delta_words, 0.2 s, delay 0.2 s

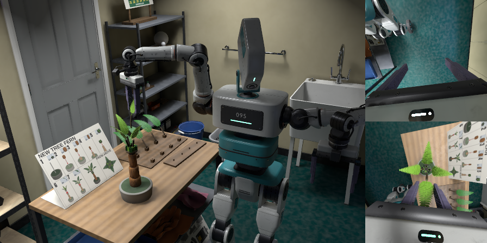R -253 610 1516, -2 100 -2, -66 0 75, 48. L 528 781 1106, 0 100 0, 87 0 -50, 128. Base. Camera 1069, -2 41 91, 100 4 0

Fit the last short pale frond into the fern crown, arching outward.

R right 2 down 77 near 3 ccw 3 close 10 L right 0
